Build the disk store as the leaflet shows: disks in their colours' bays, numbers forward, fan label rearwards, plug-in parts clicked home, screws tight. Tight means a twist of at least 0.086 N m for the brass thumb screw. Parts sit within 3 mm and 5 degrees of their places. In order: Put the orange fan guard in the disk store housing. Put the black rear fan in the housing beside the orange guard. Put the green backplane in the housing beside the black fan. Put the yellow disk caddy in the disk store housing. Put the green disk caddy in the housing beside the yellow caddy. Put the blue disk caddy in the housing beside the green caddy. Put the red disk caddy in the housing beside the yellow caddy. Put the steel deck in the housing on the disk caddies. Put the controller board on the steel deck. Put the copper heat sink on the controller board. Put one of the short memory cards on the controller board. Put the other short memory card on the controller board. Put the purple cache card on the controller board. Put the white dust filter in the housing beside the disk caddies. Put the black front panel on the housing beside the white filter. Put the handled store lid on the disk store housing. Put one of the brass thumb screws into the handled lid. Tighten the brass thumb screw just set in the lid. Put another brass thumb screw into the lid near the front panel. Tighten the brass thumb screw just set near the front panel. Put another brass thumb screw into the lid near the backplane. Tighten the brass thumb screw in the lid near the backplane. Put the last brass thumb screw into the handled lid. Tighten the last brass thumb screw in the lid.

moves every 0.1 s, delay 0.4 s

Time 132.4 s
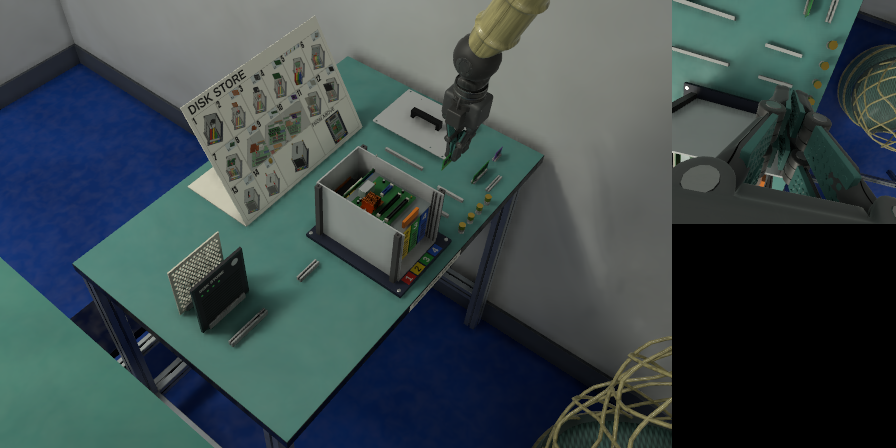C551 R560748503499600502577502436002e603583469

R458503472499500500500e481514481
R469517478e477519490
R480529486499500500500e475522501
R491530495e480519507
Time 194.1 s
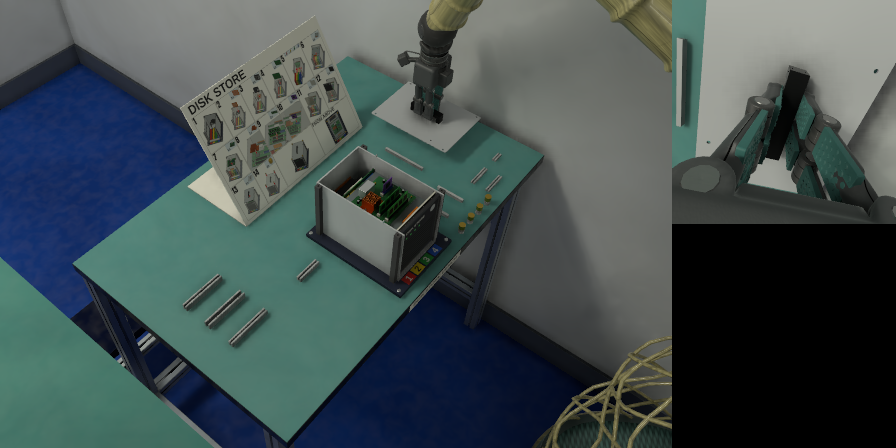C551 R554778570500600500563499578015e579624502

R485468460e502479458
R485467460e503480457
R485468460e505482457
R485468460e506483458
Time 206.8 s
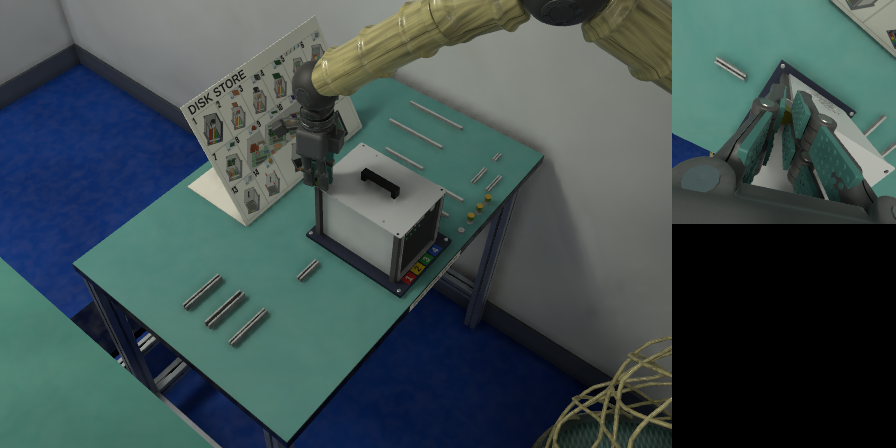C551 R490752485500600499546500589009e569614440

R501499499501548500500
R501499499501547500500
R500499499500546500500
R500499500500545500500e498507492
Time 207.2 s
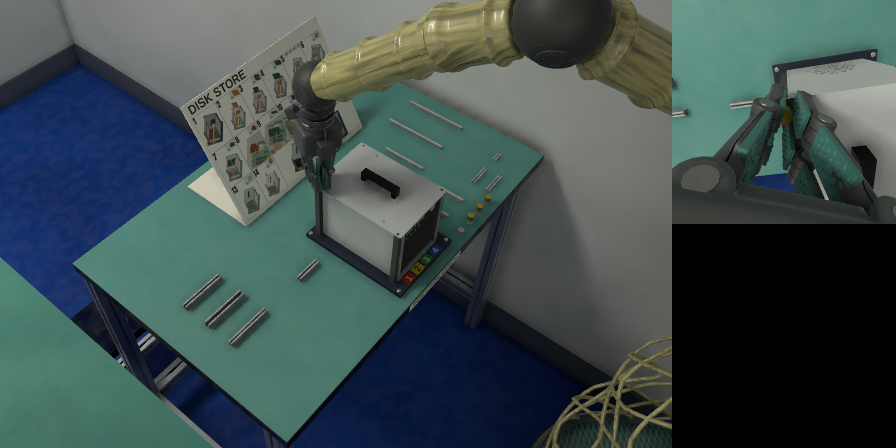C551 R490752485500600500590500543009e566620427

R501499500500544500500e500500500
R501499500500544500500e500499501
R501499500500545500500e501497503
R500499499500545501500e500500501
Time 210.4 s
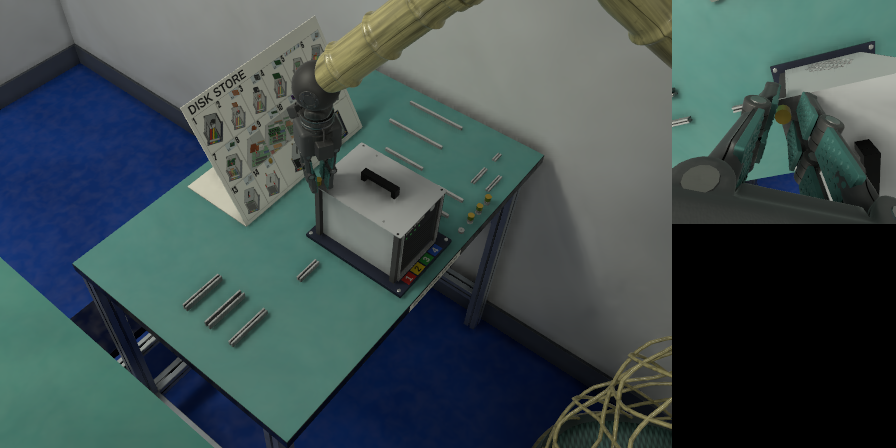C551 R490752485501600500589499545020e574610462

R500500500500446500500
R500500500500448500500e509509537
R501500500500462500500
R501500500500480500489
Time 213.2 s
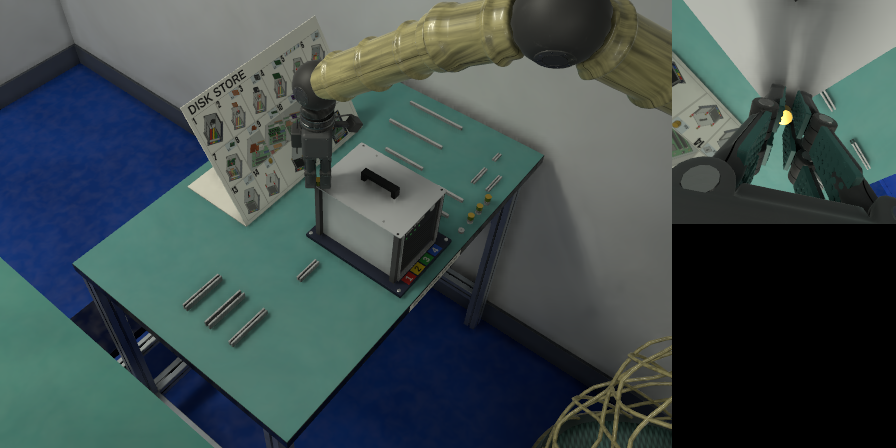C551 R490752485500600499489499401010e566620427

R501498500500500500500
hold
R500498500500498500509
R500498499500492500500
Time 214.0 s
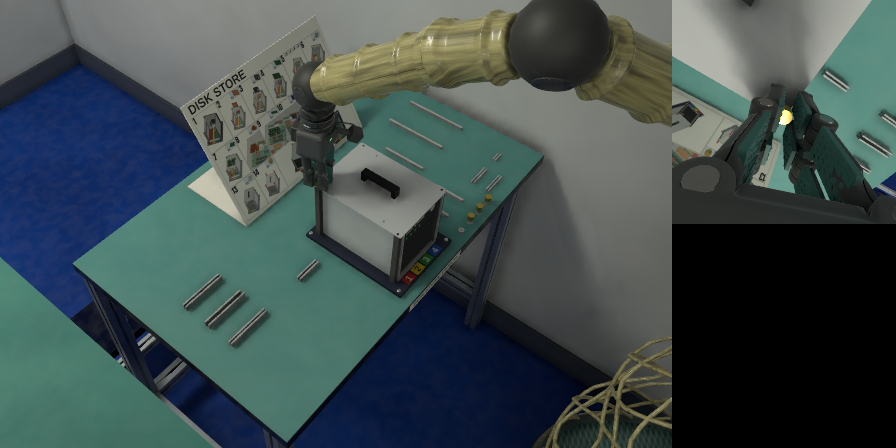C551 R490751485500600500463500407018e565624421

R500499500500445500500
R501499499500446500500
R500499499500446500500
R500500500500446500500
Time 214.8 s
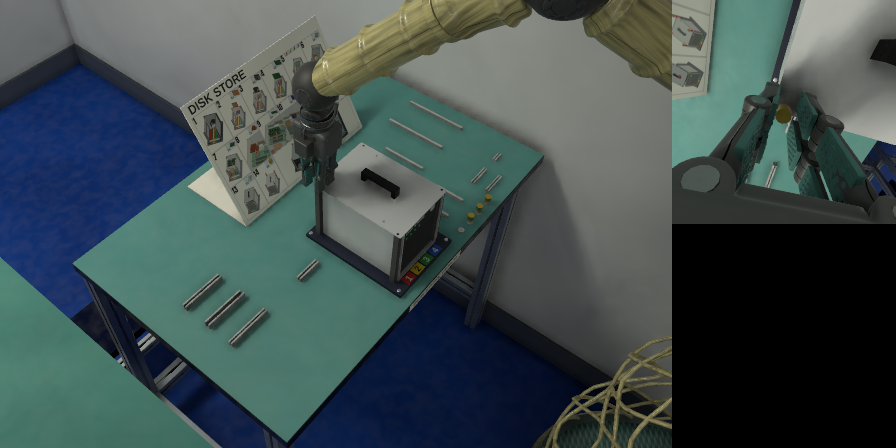C551 R490751485500600500584500446019e569613442

R500500500500446500500
R500500500500446500500
R500499500500446500500
R500499500501446500500
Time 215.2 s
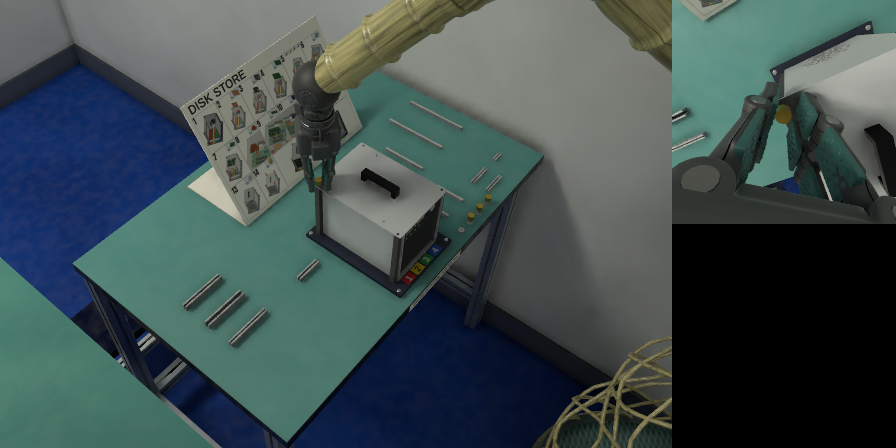C551 R490751485500600500599500516019e573610458

R500500500501446500500
R501500499500446499500
R501500499500448499500e508510538
R500500500500462500500
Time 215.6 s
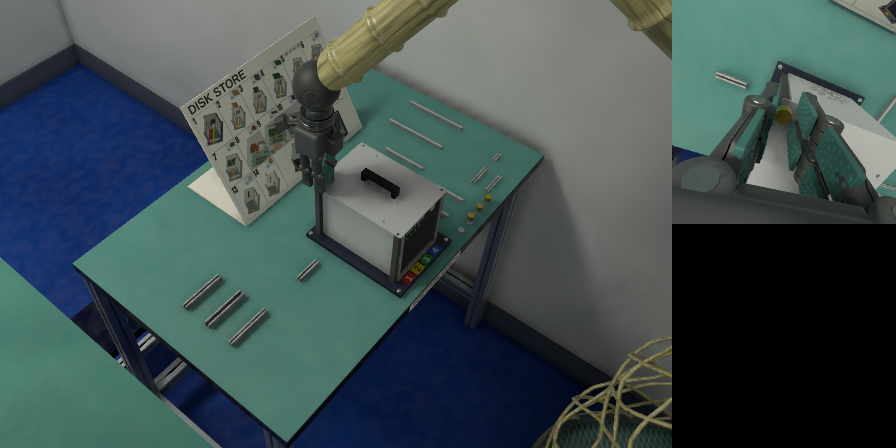C551 R490751485500600500547500588019e576610473

R500500500500480500490
R500499499500499500500
R500499498500514500500
R500499500500533500500
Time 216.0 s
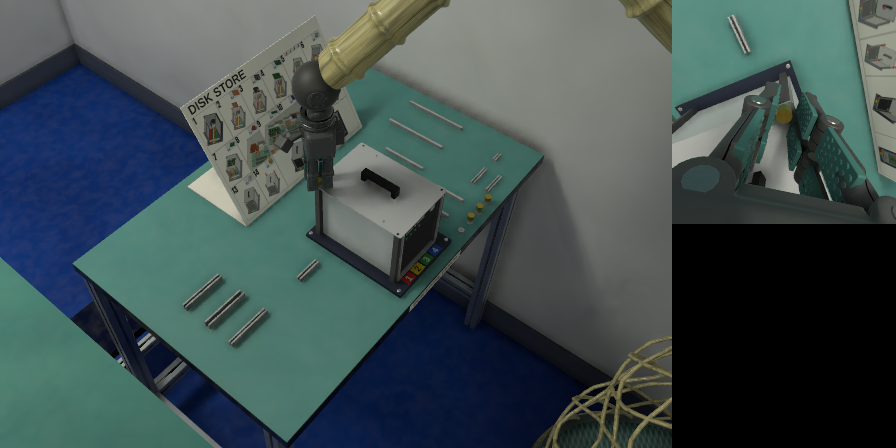C551 R490751485501600501478500597019e580612489

R500499500500548501500
R500499500500554501497
R500499500500555500500
R500499500500555500500
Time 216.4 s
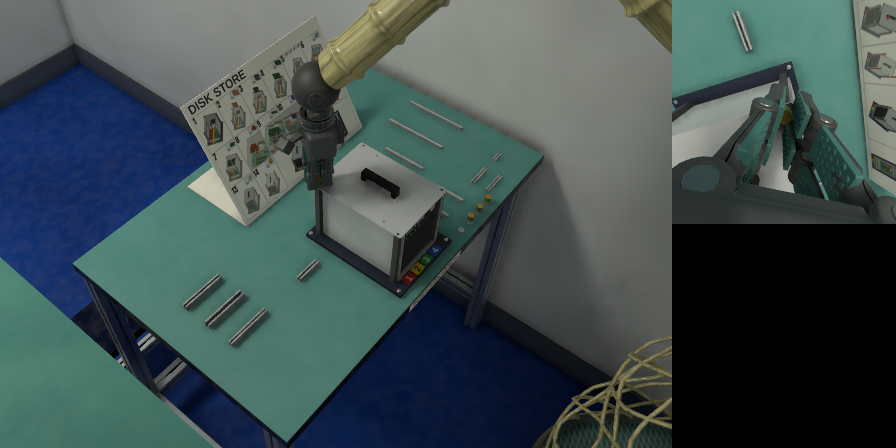C551 R490752485501600500470500595010e580613490

R500499500500555500500
R500499500501554500500
R500499500501554499500e492501463
R500499500500555500500
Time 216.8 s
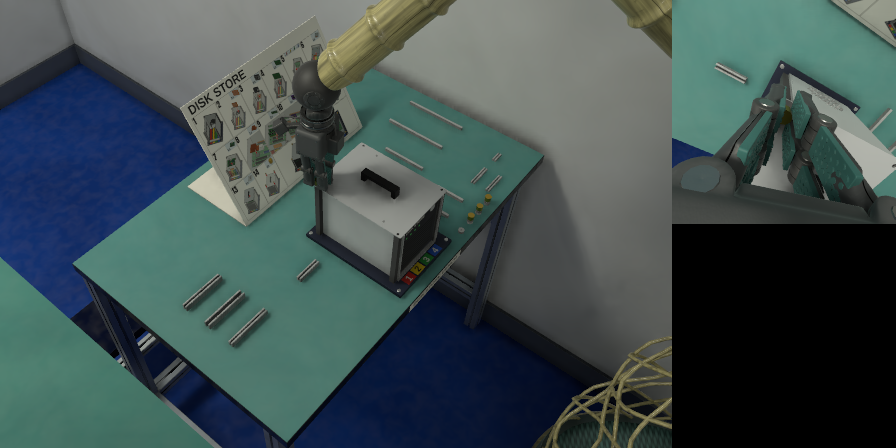C551 R490752485500600499554501584009e577610476

R500498500500555500500
R500498500500554500500
R500498500501554500500
R500498500501554500500
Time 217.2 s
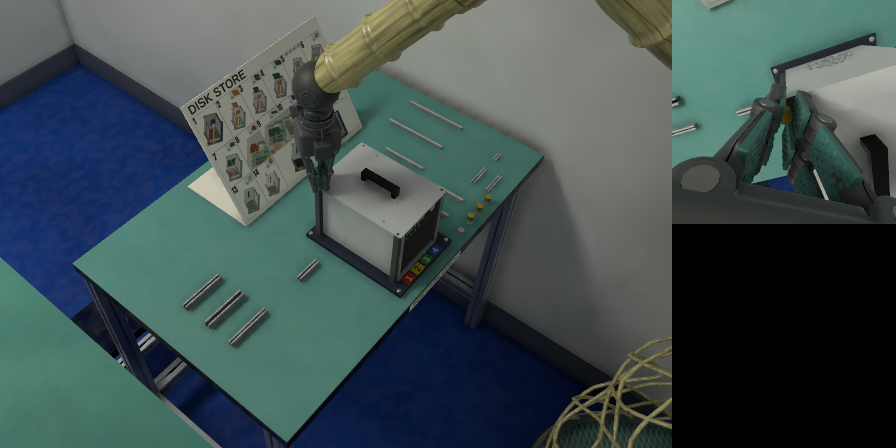C551 R490752485500600500598500517009e573610460

R500498500500554500500
R500498500500554500500
R501498500501554500500
R500498499501555500500
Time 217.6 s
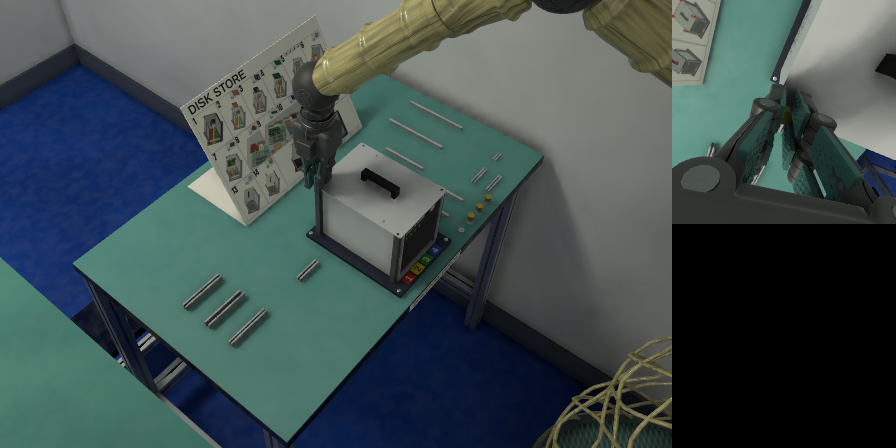C551 R490752485500600500579500439009e570613445

R500498499500552499500
R500498499500537500500
R501498500501521500500
R501498500501509500500
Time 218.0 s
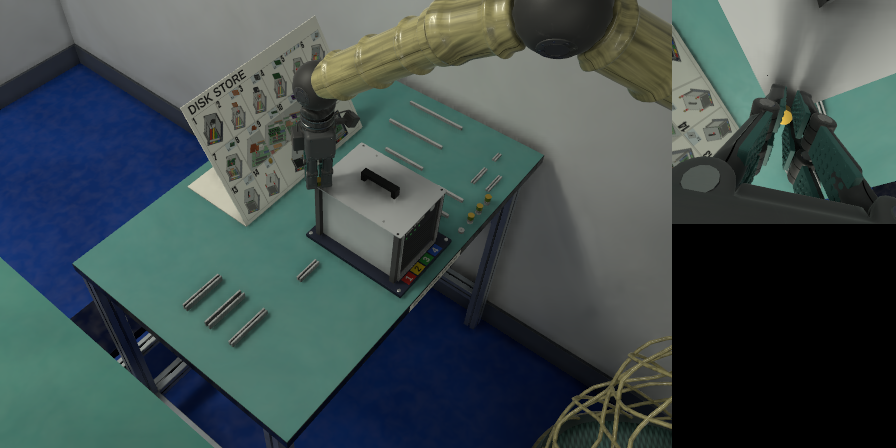C551 R490752485500600499520500402009e567618430

hold
hold
R500498499500500500500
hold
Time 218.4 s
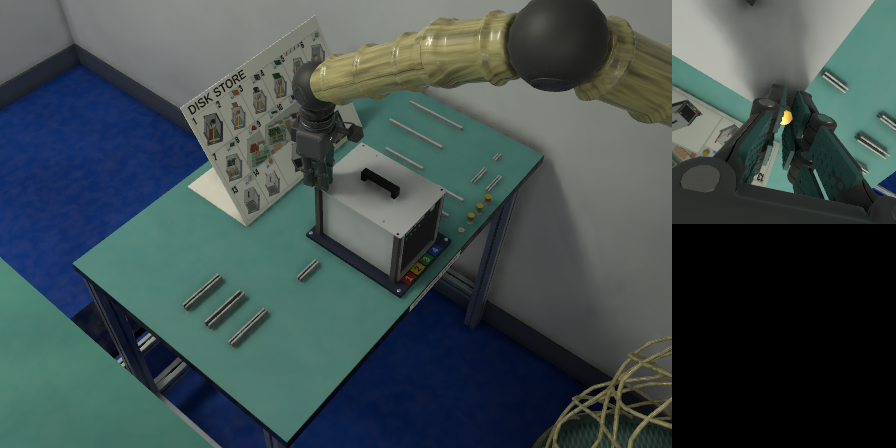C551 R490752485500600500462500408009e565624421

R500498499500496500510
R500498499500488500500
R501499500501475500500
R501501501501459500500
R500501500500449500500
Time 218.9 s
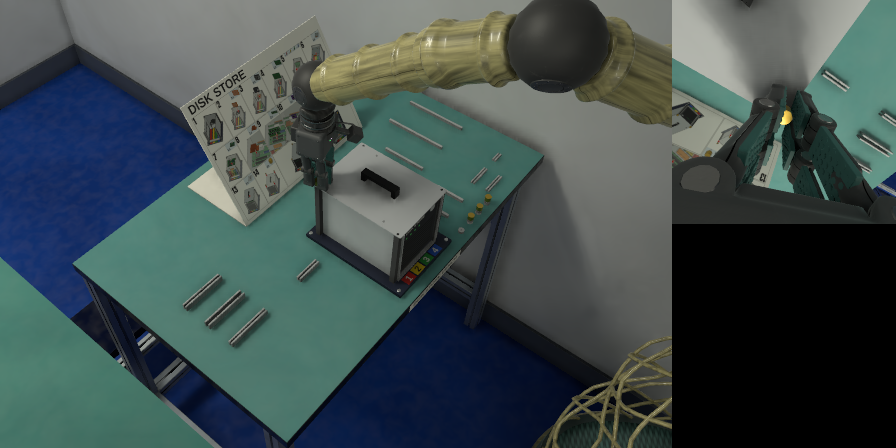C551 R490752485500600500461500408009e565624421

R500499500500446499500
R501499500500446499500
R500500499500446500500
R500499500500446500500
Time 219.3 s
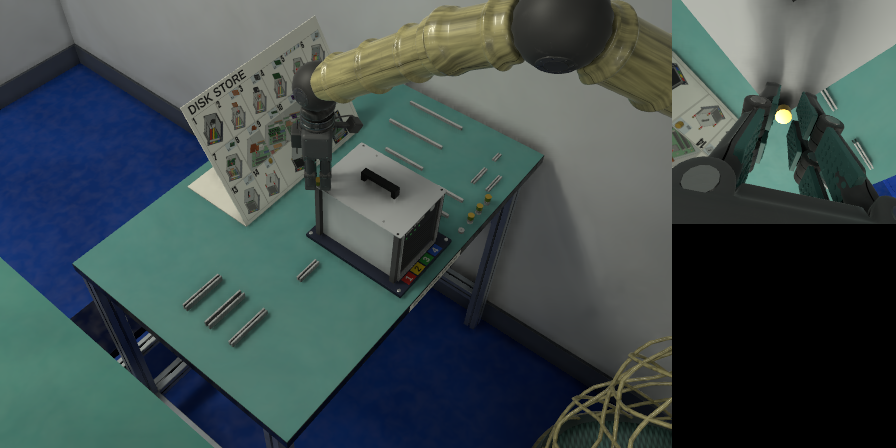C551 R490752485500600500508500400019e566621426

R500500500500446500500
R500499500500445500500
R500499500500445500500
R501500500500446500500
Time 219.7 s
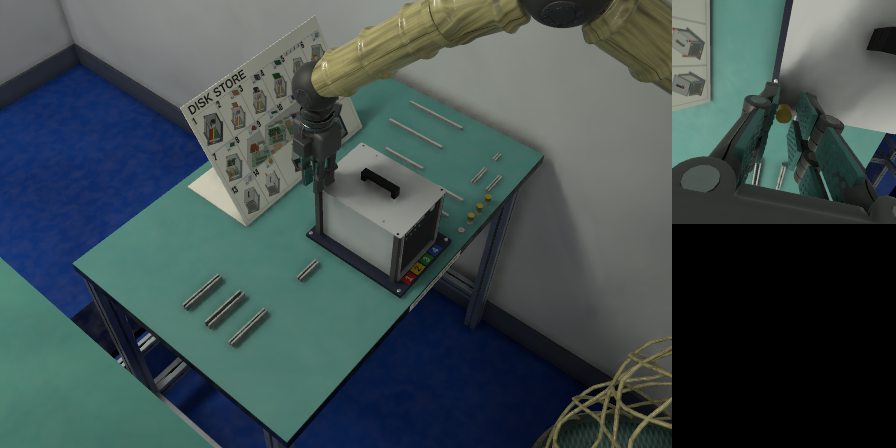C551 R490751485500600500578500438019e569614439

R500500500500446500500
R500499500500446500500
R500499500500446499500
R501500499500446499500e509503539
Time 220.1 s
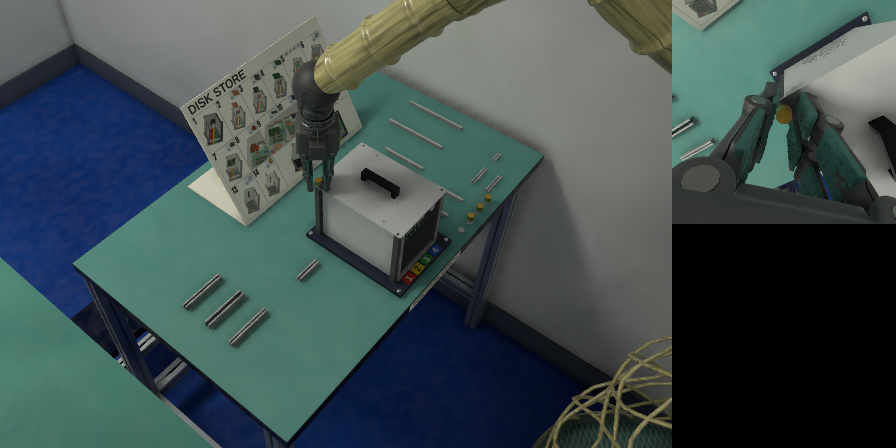C551 R490751485500600500599500516019e572610455

R500500499500446500500
R500500500500446500500
R500500500500446500500
R501500500500455500500
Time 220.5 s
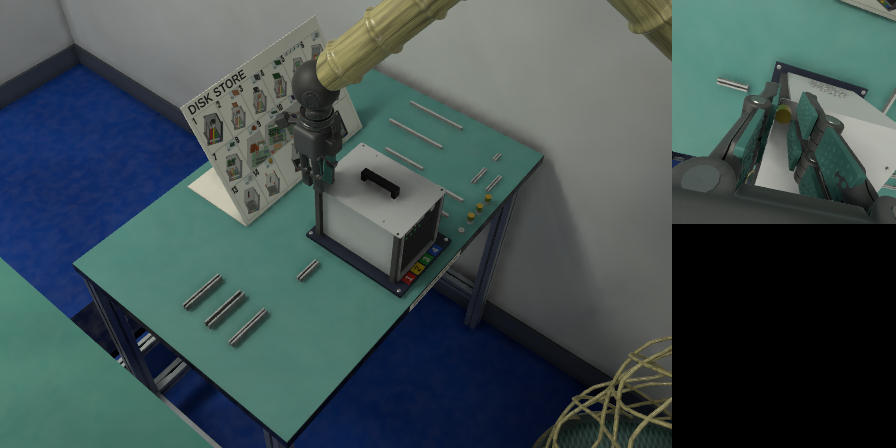C551 R490751485501600500555500583019e575609471

R500500500500471500500
R500499499500489500489
R500499499500506500500
R501499499500524500500
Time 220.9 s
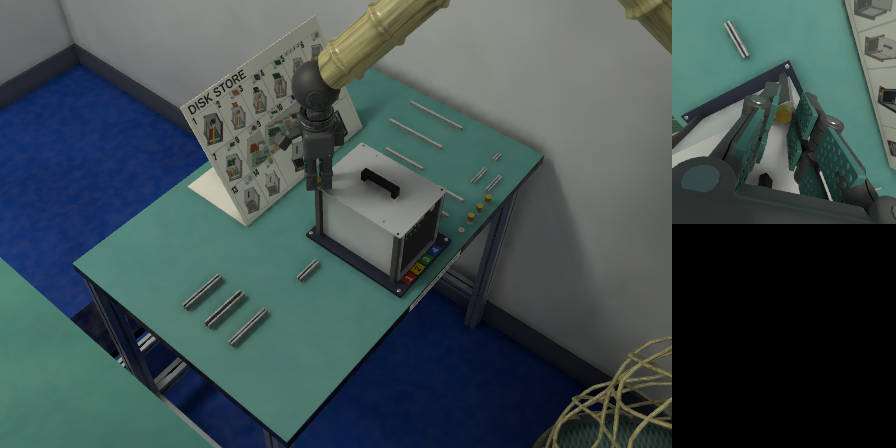C551 R490751485500600500486500599019e579612487

R501500499500541500500
R500500499500551500500e493492469
R499499499500554500500
R500499500500555500500
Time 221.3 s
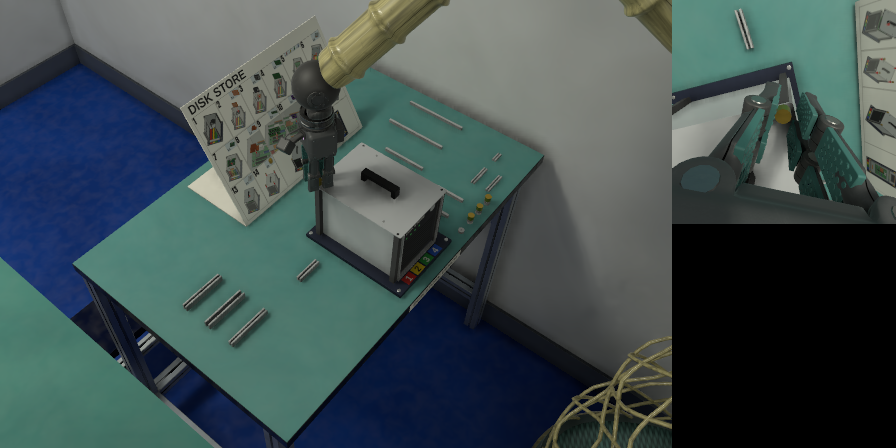C551 R490751485500600500470500595019e580613490

R500499500500555500500
R500499500501554500500
R500499500501554500500
R500499500501554500500
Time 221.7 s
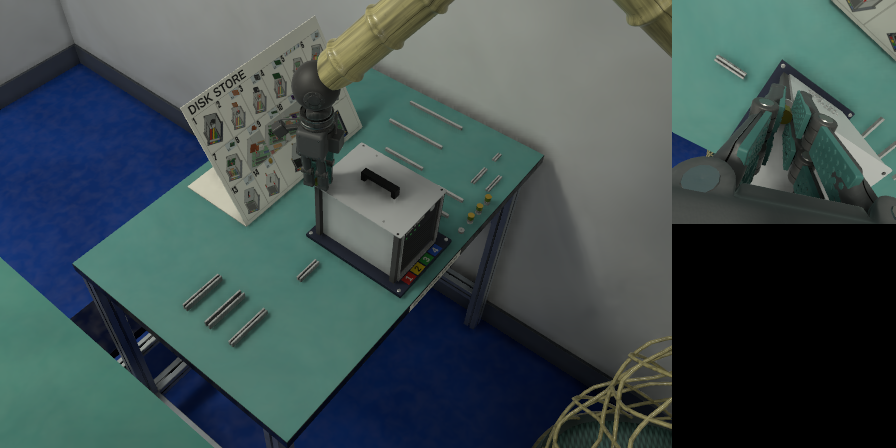C551 R490752485500600499545500589010e577610478

R500499500500554500500
R500499500500554500500
R500499500501554500500
R500499500501555500500
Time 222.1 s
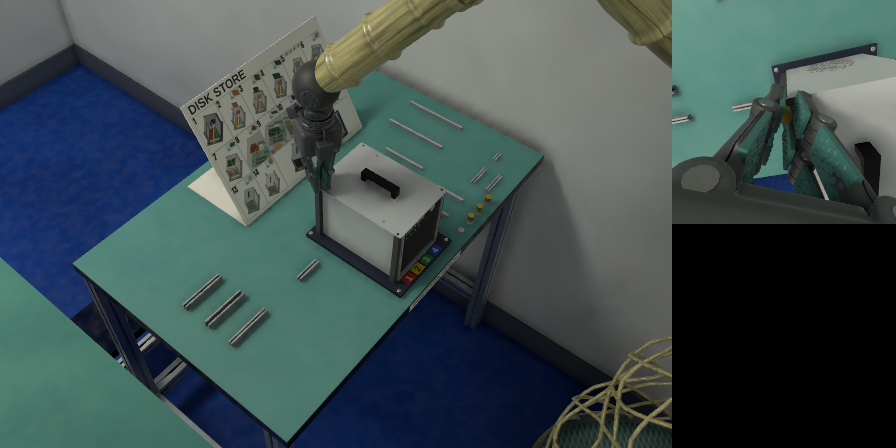C551 R490752485500600500596500528010e573610462

R500499500500555500500e494511466
R500499500500554500500
R501499500501554500500
R500499499501554500500
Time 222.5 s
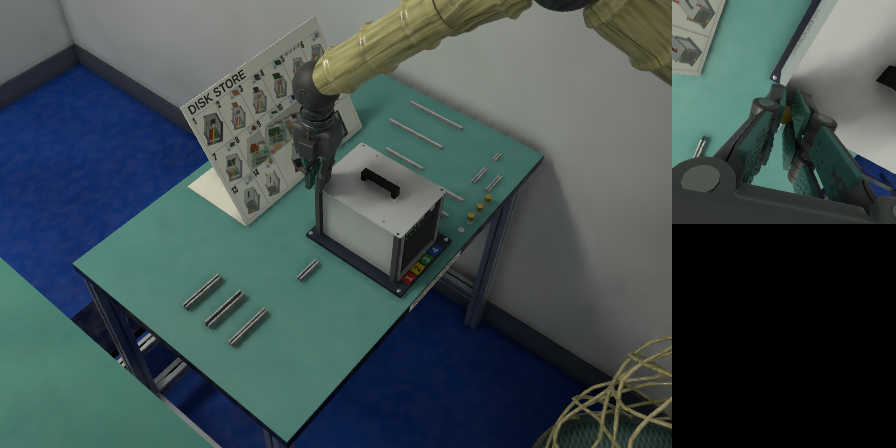C551 R490752485500600500586500448010e570612445

R500499499500554500500
R500499499500545500500
R501499500501529499500
R501499500501515499500
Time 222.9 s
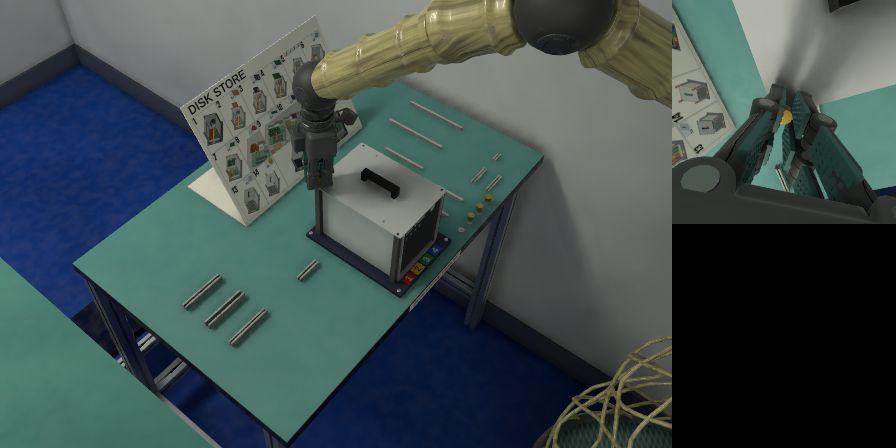C551 R490752485500600500530500404010e567618431

R501499500500506500500
hold
hold
R500499499500492500509
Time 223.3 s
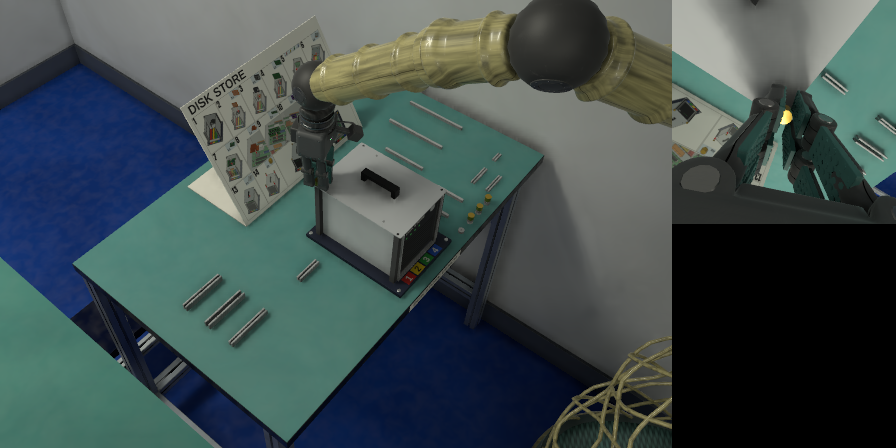C551 R490752485500600500463500407010e565624421

R500499499500482500500
R501499500500467500500
R501499501501453500500
R500500500501447500500
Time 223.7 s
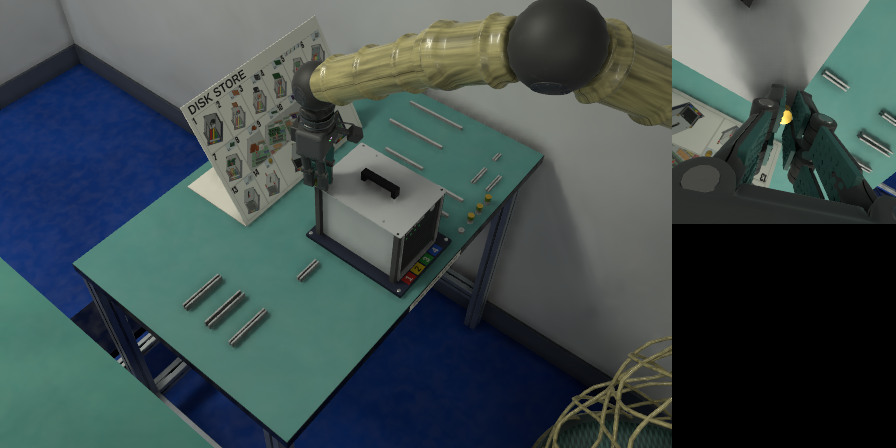C551 R490752485500600500462500408010e565625420

R500499499500446500500
R500500500500445499500
R500499501500445500500
R500500500500446500500
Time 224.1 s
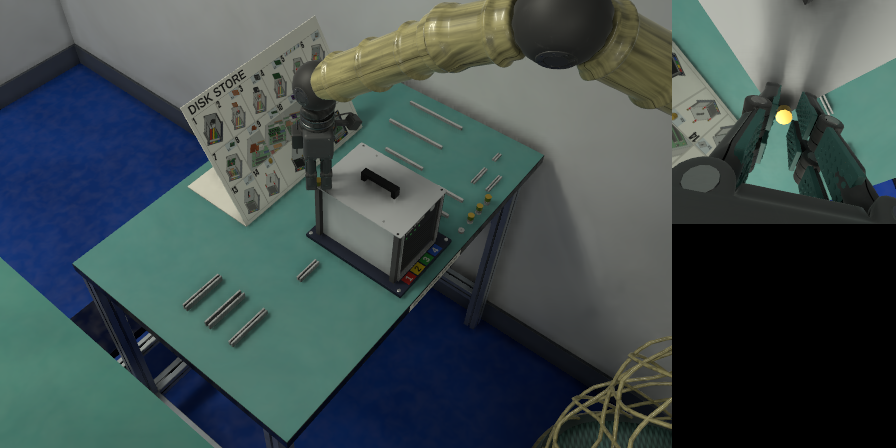C551 R490751485500600501517501402019e566620427

R501500499500446500500
R500499499500446500500
R500499500500446500500
R500500501500446500500
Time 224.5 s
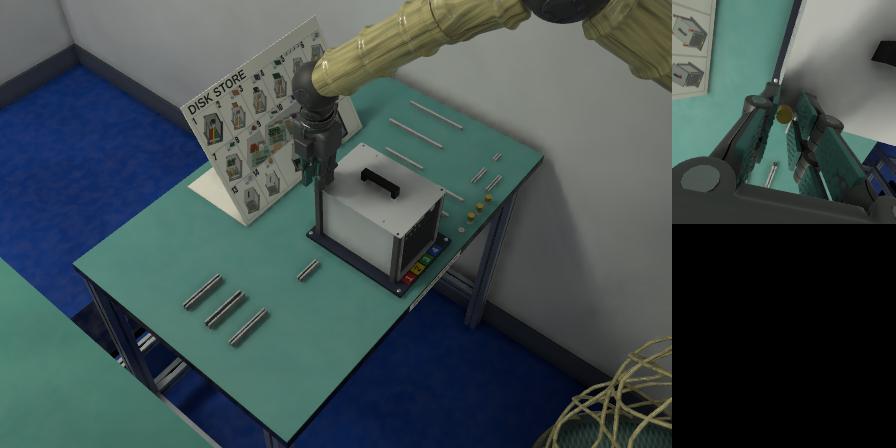C551 R490751485500600500584500446019e569614441

R500500500500445500500
R500499500500445500500
R500499500501446500500e509501538
R501500500501446500500
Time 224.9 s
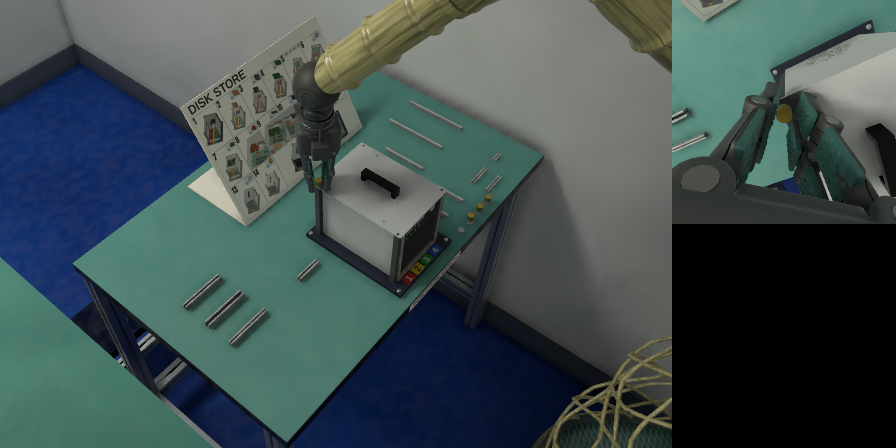C551 R490751485500600500599500515019e572610456

R501500500500446499500
R500500500500446499500
R500500499500449500500
R500500499500463500500
